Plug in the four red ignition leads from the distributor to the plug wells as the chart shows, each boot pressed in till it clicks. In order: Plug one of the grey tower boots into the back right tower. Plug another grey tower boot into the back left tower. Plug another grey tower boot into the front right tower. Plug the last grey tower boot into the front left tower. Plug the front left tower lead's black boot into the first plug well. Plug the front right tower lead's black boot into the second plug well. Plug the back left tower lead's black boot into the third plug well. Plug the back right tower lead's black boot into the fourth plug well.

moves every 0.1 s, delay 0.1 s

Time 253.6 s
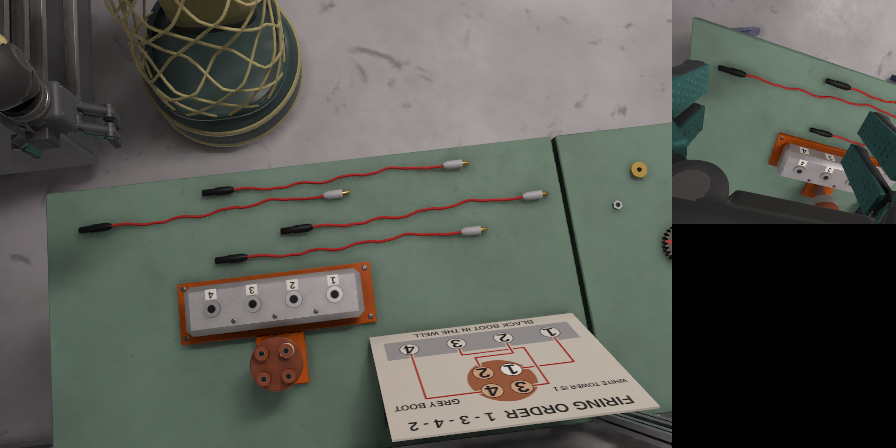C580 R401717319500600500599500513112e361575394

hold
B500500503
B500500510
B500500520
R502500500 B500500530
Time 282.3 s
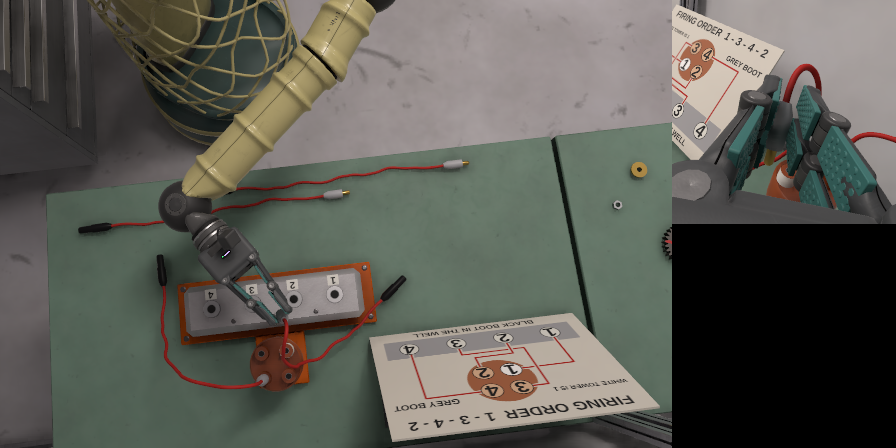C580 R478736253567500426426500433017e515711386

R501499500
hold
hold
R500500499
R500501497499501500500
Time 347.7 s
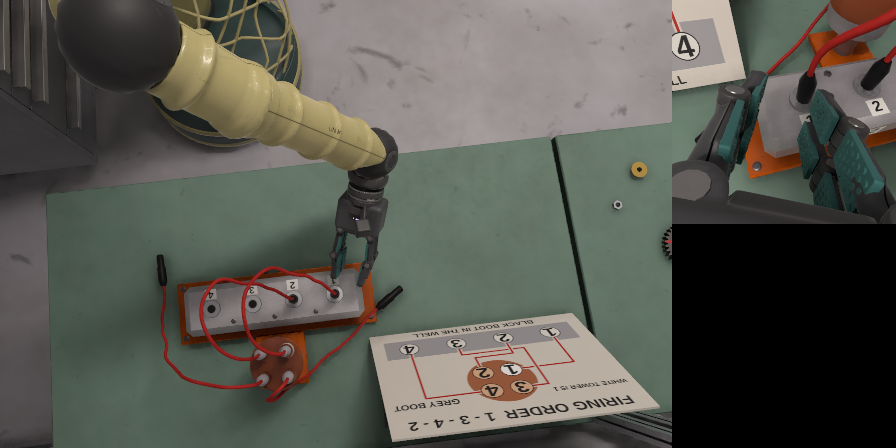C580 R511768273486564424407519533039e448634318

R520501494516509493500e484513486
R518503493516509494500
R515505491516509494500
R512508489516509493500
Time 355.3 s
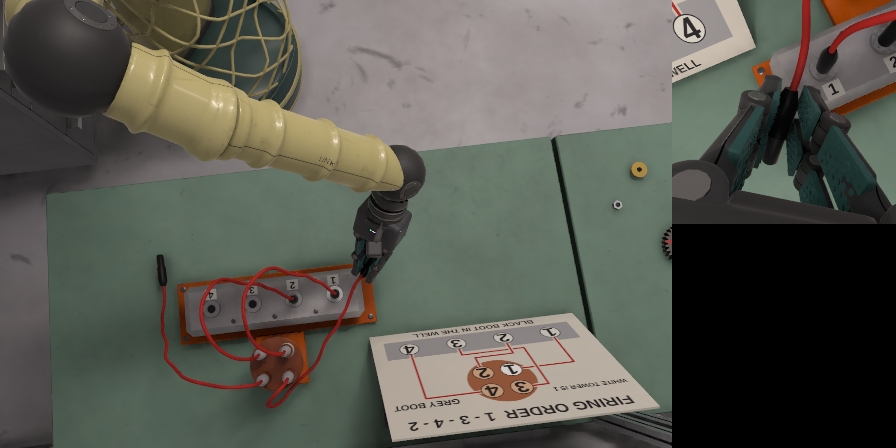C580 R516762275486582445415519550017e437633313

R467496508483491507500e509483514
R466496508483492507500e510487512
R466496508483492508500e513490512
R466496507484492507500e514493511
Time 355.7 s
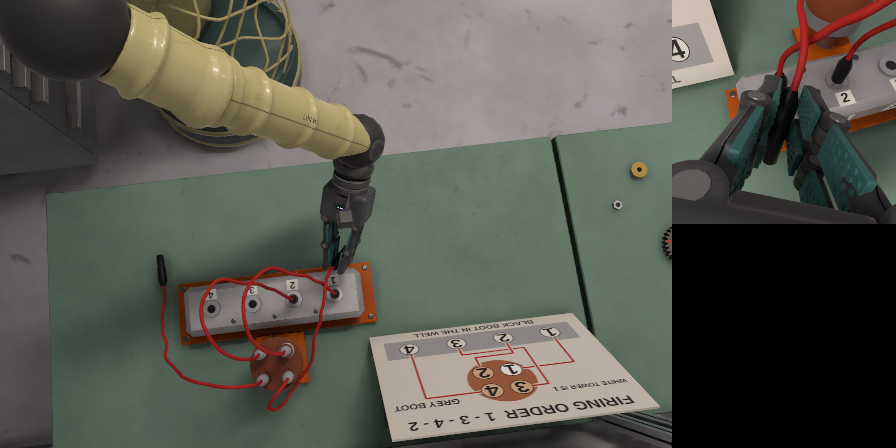C580 R502760278488565425408521533017e439626318

R466497504484491507500e515497510
R467498500483492507500e517502507
R468500494483492507500e518509504
R468502488483491507500e518513501
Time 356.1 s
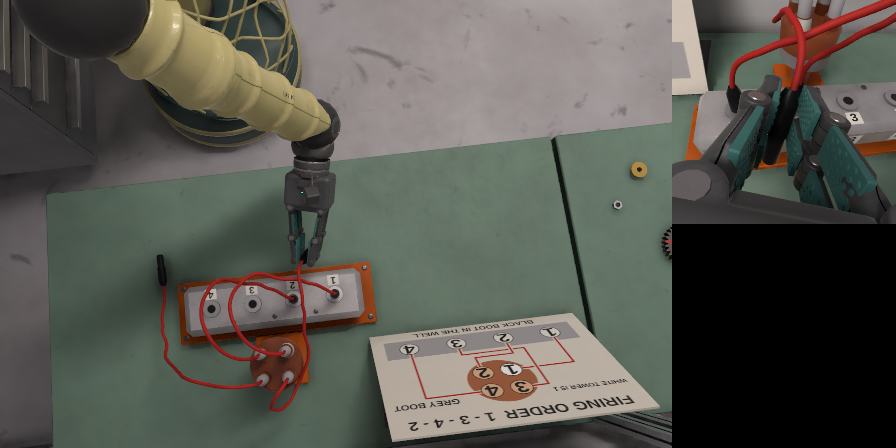C580 R487759279493543410403517515017e444624322

R468504482484491507500e518518499
R470504478484492506500e518522497
R470505477484492506500e517527495
R472506477485492506500
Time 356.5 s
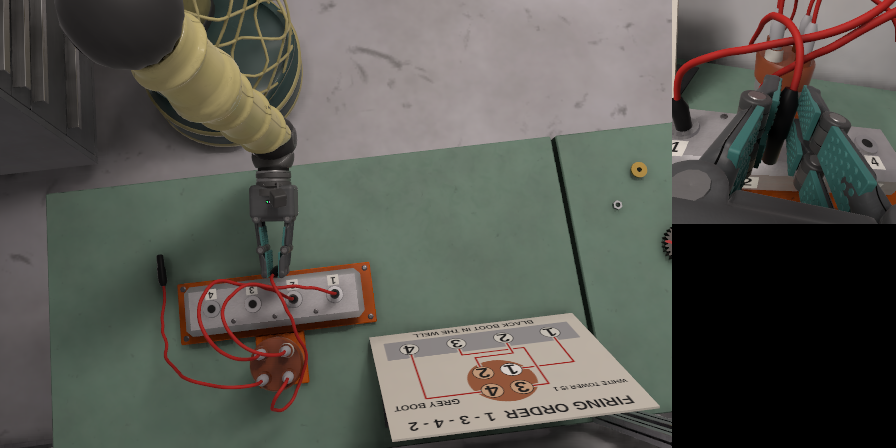C580 R474760272503520402400509499017e452631322

R476507479488494505500e523527500
R483506483491496503500e529524507
R492504488494498502500e526517510
R497502493e517510508
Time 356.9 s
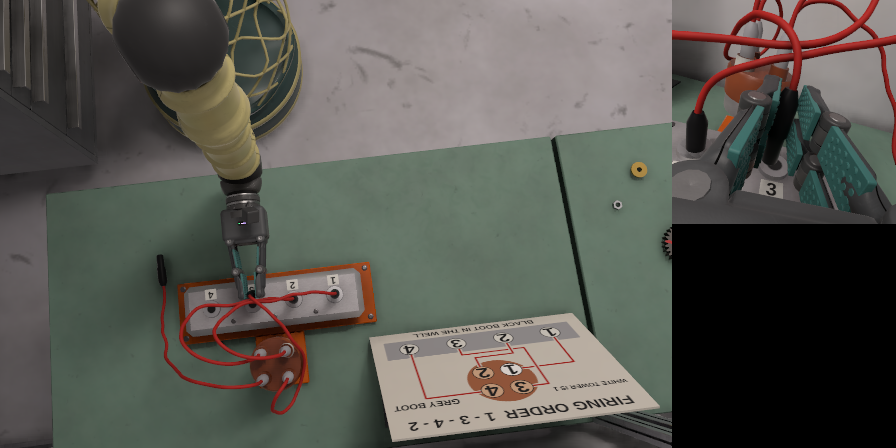C580 R464763262512502401401501488017e461642322

Re508503505
R500500500
hold
hold
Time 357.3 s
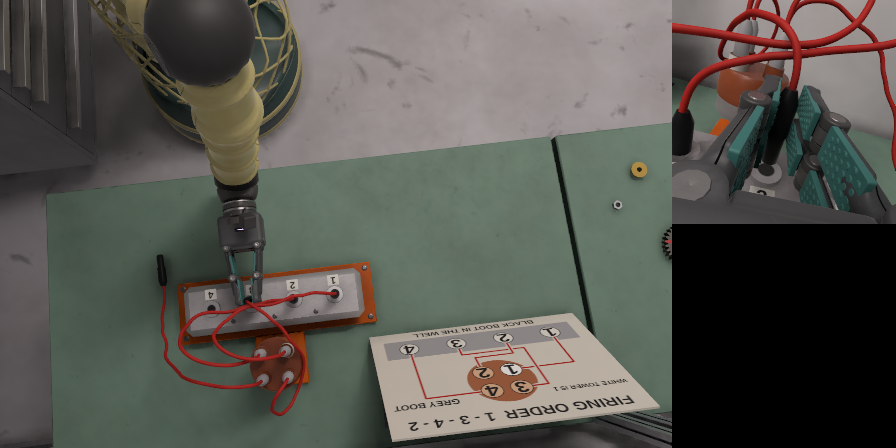C580 R463764260513500401401500487017e466645324

R501499501
hold
R500500500
hold
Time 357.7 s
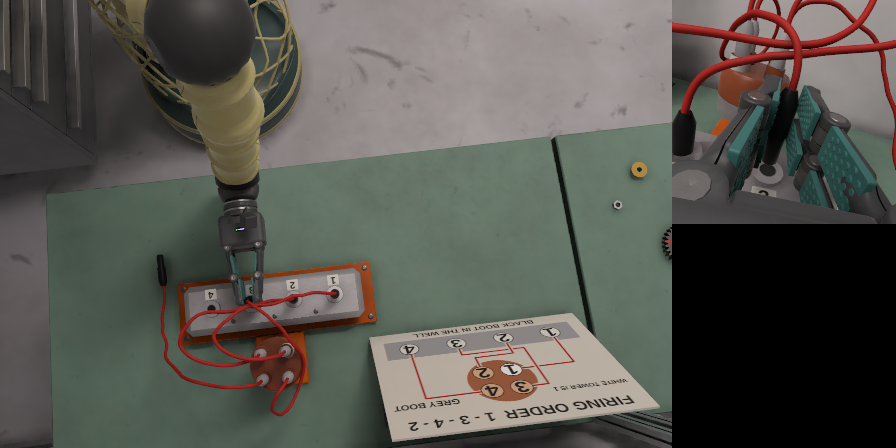C580 R463764260512500401401500488017e466644324

hold
R500499500
R499499500
hold
hold
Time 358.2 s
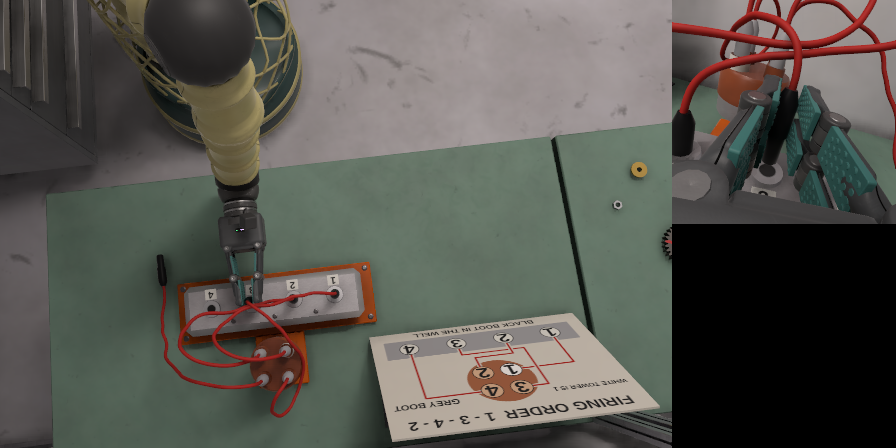C580 R463764260512500401401500488017e466644324

hold
hold
R500500500499500500500
R499503499496500499500e510513501
R499506499493500499500e517523503
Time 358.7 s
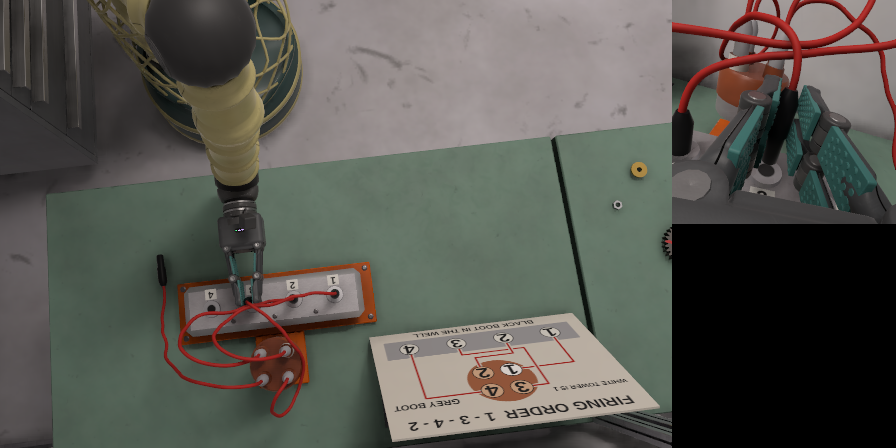C580 R463764260512499401401500488017e466645324

R500507500494500500500e519523506
R501506500496500500500e518517508
R500504501e516511509
R499503501e512508508
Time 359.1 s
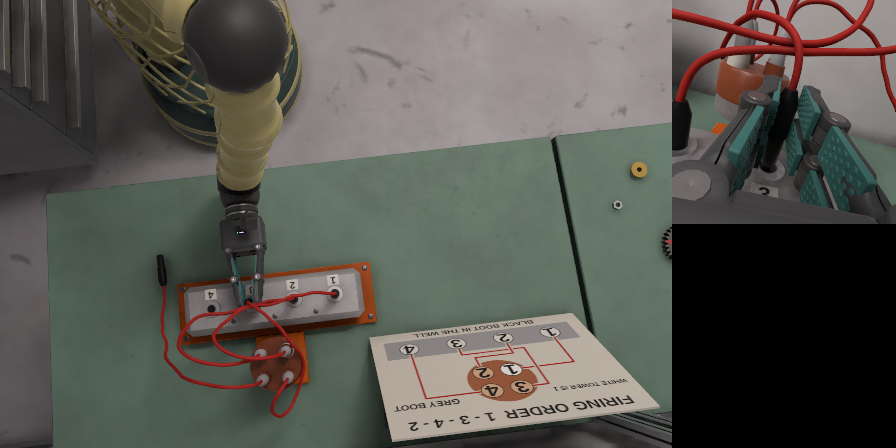C580 R463768259513491401401499487017e474653327

R500504501e513508509
R501506501e513509509
Re507506505
R500502500
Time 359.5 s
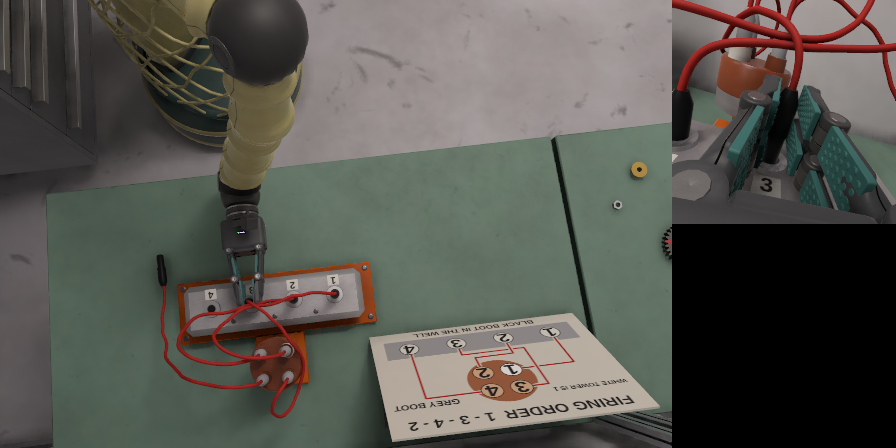C580 R463769260513491401401499487017e479657331

hold
R501500501
R501499501
hold
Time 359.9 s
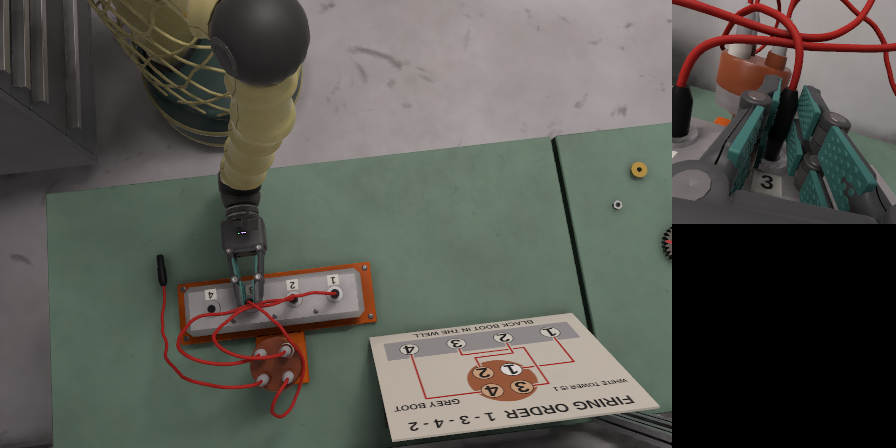C580 R463770260512492401401499488017e480658331

R501502501501500499500
R501506500
R501508500502500500500
R501508500502499500515
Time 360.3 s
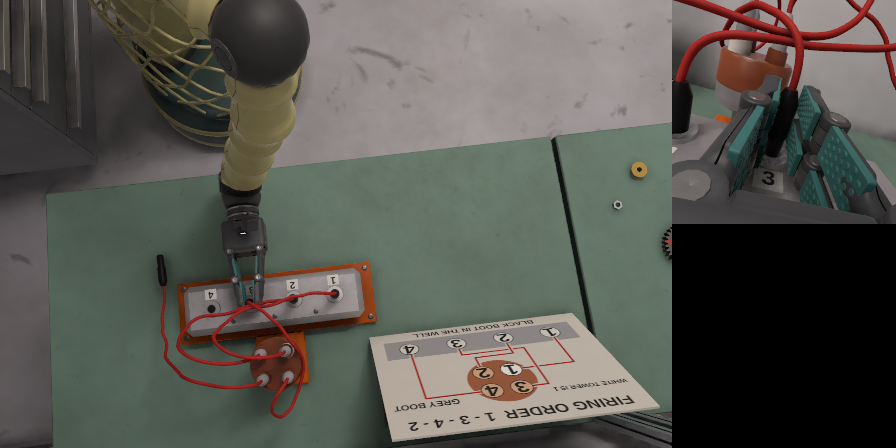C580 R463772259512492401401499488017e480659331

R501505501501499500506
hold
R499500500
R499498500501500500500
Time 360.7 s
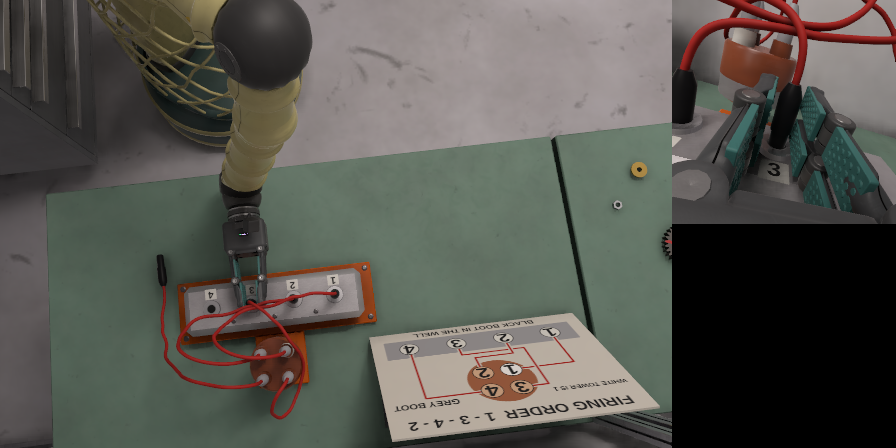C580 R463773259513493401401499487023e480660330

R499494500502500500500
R500490500504500500500
R500491500
hold
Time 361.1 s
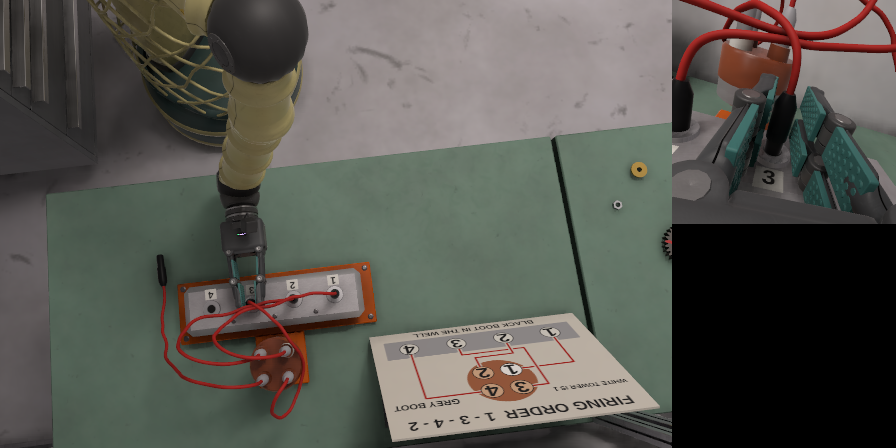C580 R463771259513497401401500487023e479656331

hold
R501500500500500500477
hold
hold
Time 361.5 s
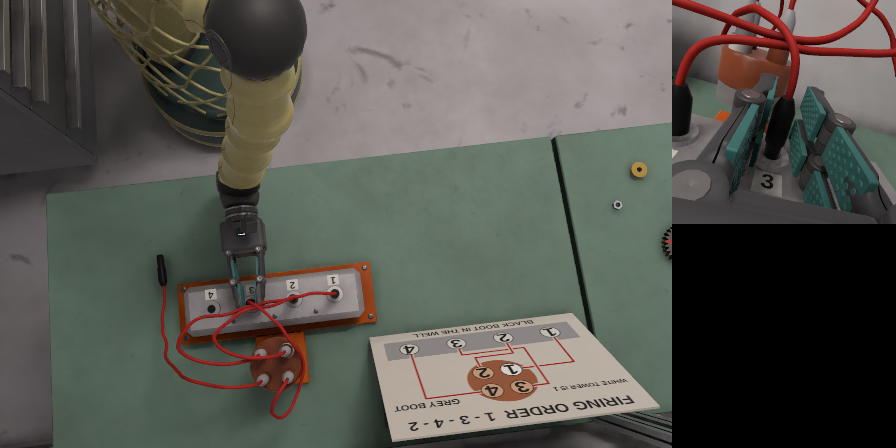C580 R463771259513498401401500487023e479655331

hold
hold
hold
hold
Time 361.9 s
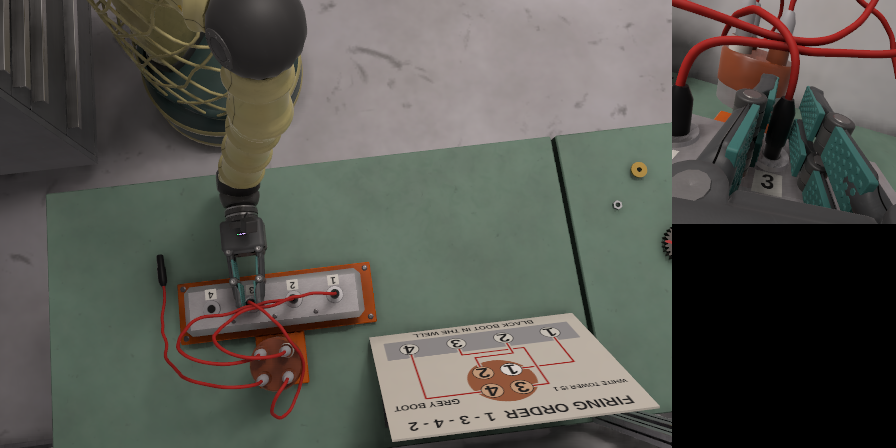C580 R463770259513498401401500487017e479655331

hold
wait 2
R501505501
R501510501501500500500
R501513501e499509495
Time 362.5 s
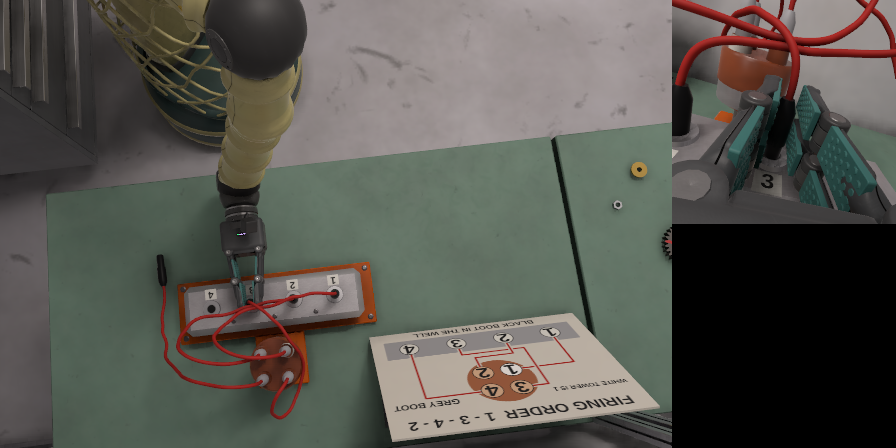C580 R463771259513497401401500487017e479656331

R500515501
R501513501
R501507501
R501502501
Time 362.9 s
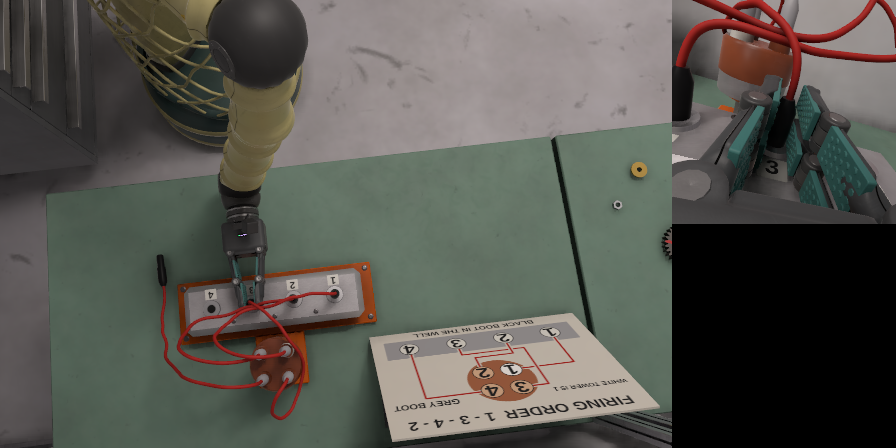C580 R463774259513496401401500487017e479659330

R501498501
R501497501
hold
hold
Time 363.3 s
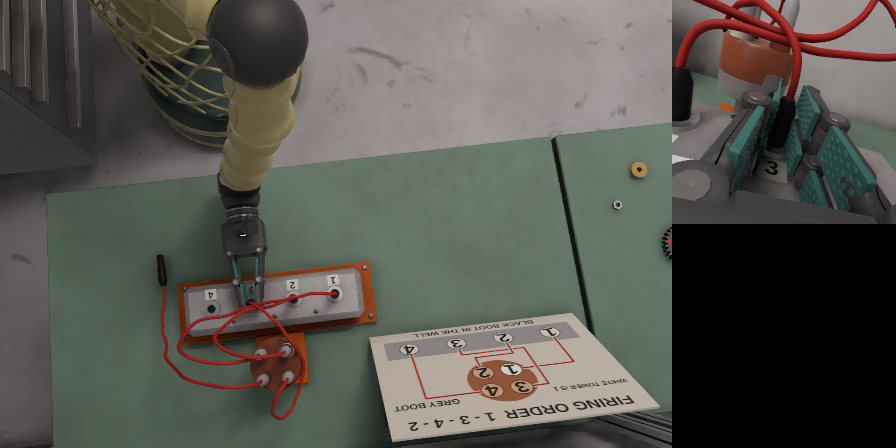C580 R463774259513498401401500487017e479658330

R501497502500500500515
hold
R500498501
hold
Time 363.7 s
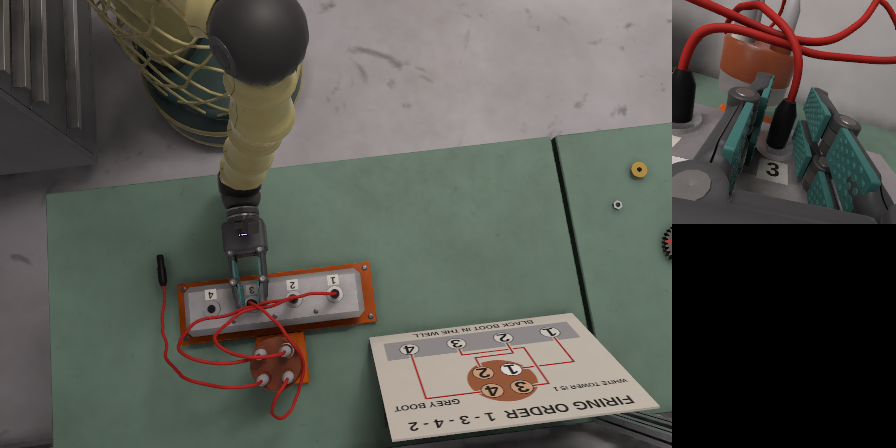C580 R463773259513498401401499487032e480657331

R499499502
R498497507
R496495512502502500500
R492494515505505500500e493482501
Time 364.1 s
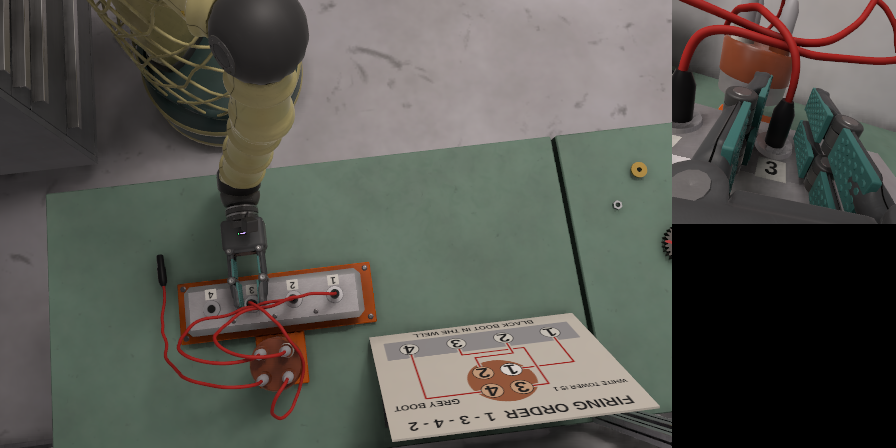C580 R462773260513498401401500487032e480657331

R487494513508508500500e487474499
R483495507511511500500e482469498
R481496503513513500506e477465496
R481497503515513500500e473462496
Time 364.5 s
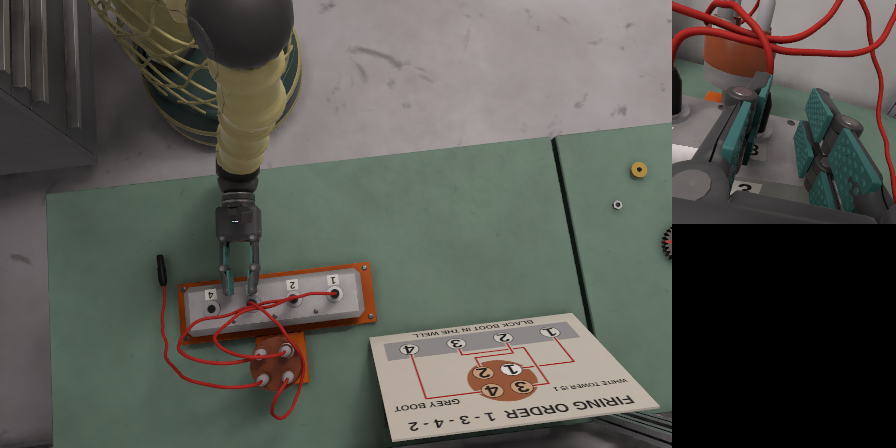C580 R457771265502510400400500498032e475646331

R481496503516511499500e469462496
R480496504517510497500
R480496504518509496500
R481497504518507496500
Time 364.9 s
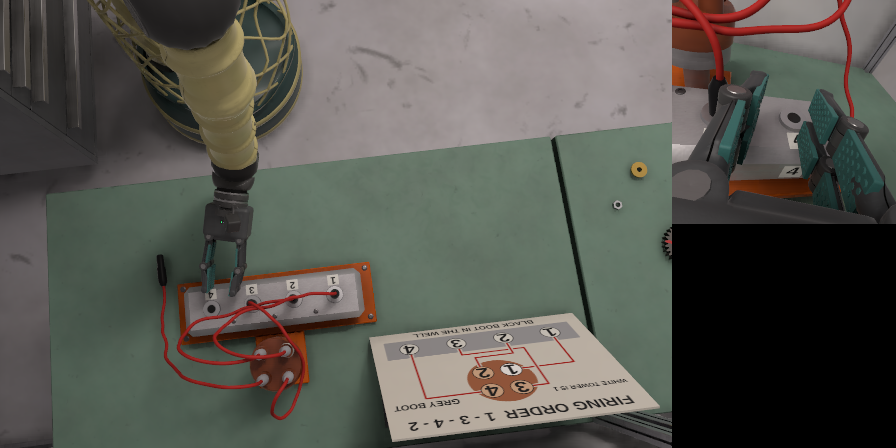C580 R448769266486533407401500515038e462630329

R481499503518505496500
R480501503519503495500
R480502503519500494500e446474492
R481503504518497494500e446478493
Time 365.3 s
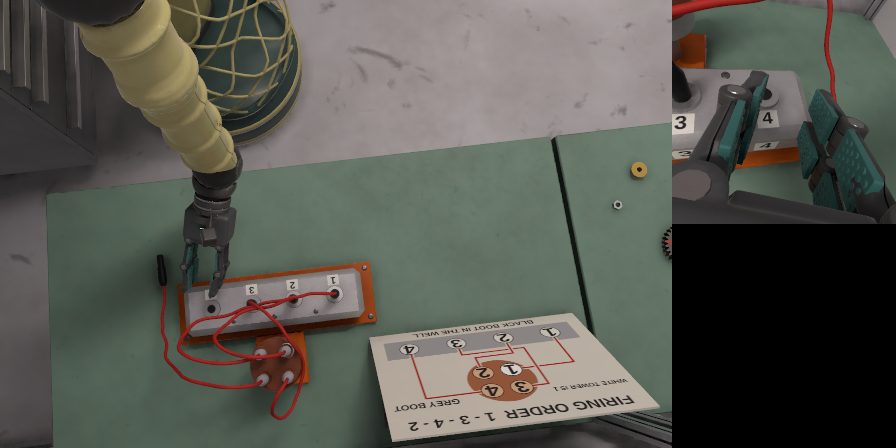C580 R440769268482558421403501523038e443616327

R481505504518495495500e448482494
R483506503518493495500
R482506503517492496500
R480507503516491497500
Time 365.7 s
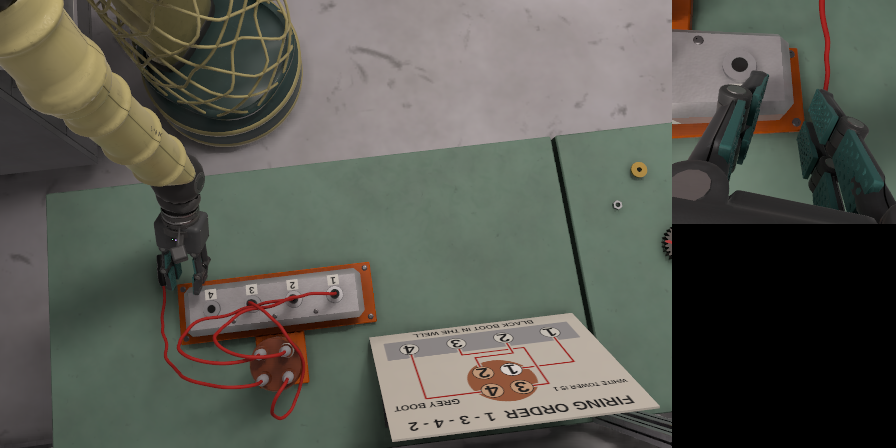C580 R432771269492578438401504517038e420608324

R481507503516489497500e450497494
R481507502515488497500e448500493
R480507502514487498500e463502495
R482507502514486499500e480502497
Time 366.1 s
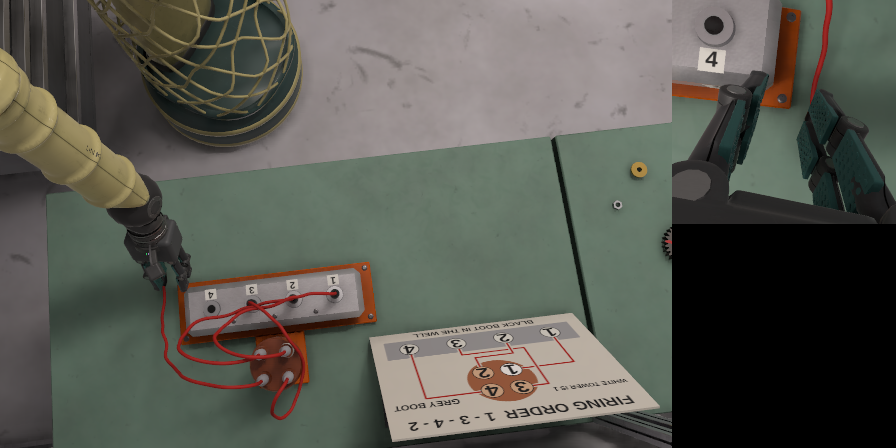C580 R423775270505591458400506501038e400607321

R483506502513487500500e494503498
R483506502511487501500e507504497
R486506502509489500500e513505497
R490506501506493501500e512505497
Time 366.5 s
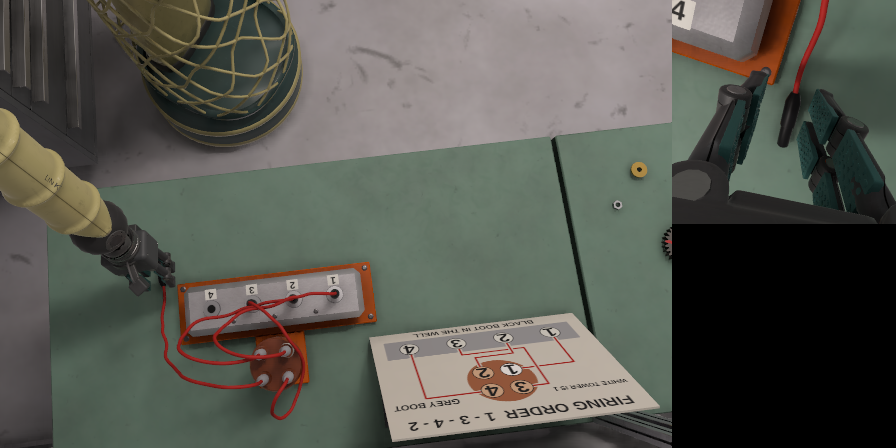C580 R415778270512597478402508482038e395608320

R495504501503496501500e508503498
Re505501499
R500499501
R501499501
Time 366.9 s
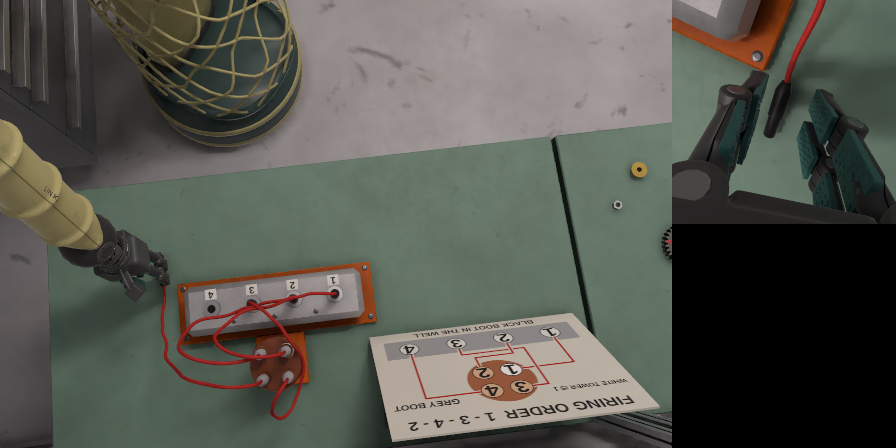C580 R412780270512598485403508475038e398610319

hold
R501499500
R501500500500500500491
R502507499
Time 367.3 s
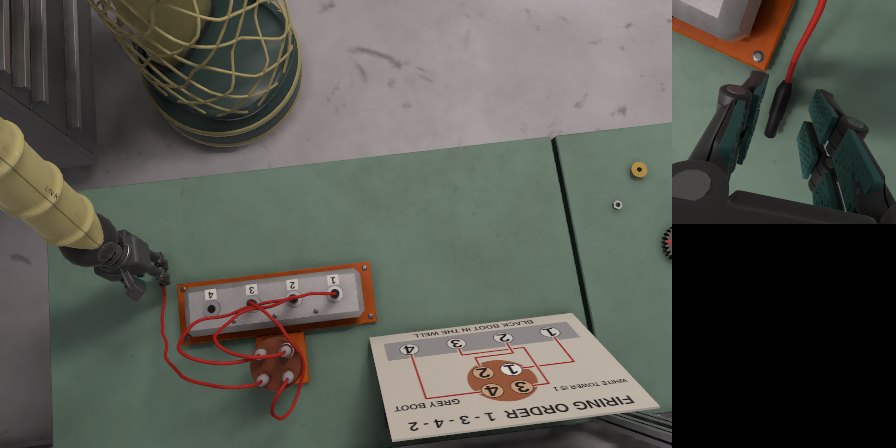C580 R413780270512598485403508475038e399610319

R502515498500501499500e501514489
R502522496e499519486
R502525496500501500500e494522485
R501520497e493518488
